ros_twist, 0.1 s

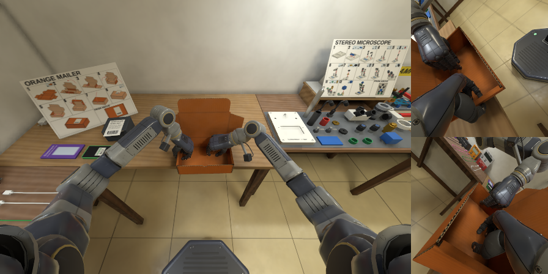R 517 -37 782, 15 20 -97, -2 98 20, 11, tips 15 28 124, 16 65 125, 6 43 75, -10 40 66, -22 39 60. L 491 115 795, -1 35 -93, -3 93 35, 4, tips 15 -33 122, 17 -58 122, 6 -45 66, -10 -42 60, -22 -41 54. Base. Head 0 48. Camera 108 1 1361, 67 0 -74, 0 -100 0

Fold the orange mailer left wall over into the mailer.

right_twist: {linear: {x: 0.000, y: 0.000, z: 0.000}, angular: {x: 0.00, y: 0.00, z: 0.00}}
right_gripper: {position: 0.026}
right_thumb: {thumb_x: 0.000, thumb_y: 0.000, thumb_z: 0.000}
right_index: {index_x: 0.000, index_y: 0.000, index_z: 0.000}
right_middle: {middle_x: 0.000, middle_y: 0.000, middle_z: 0.000}
right_ring: {ring_x: 0.000, ring_y: 0.000, ring_z: 0.000}
right_little: {little_x: 0.000, little_y: 0.000, little_z: 0.000}
left_twist: {linear: {x: -0.003, y: -0.013, z: -0.015}, angular: {x: 0.35, y: 0.03, z: 0.00}}
left_gripper: {position: 0.002}
left_thumb: {thumb_x: 0.000, thumb_y: 0.000, thumb_z: 0.000}
left_index: {index_x: 0.000, index_y: 0.000, index_z: 0.000}
left_middle: {middle_x: 0.000, middle_y: 0.000, middle_z: 0.000}
left_ring: {ring_x: 0.000, ring_y: 0.000, ring_z: 0.000}
left_little: {little_x: 0.000, little_y: 0.000, little_z: 0.000}
cmd_vel: {linear: {x: 0.000, y: 0.000}, angular: {z: 0.00}}
head: {pan: 0.00, tilt: 0.00}
